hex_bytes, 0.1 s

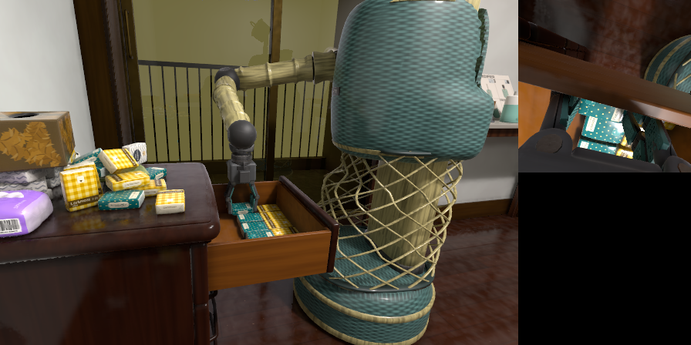R -46 352 780, 1 100 0, 96 0 27, 66. Base. Camera 872, 1 29 96, 100 -3 0

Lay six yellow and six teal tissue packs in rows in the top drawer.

7F77FF8527F78067FD4A8800800800
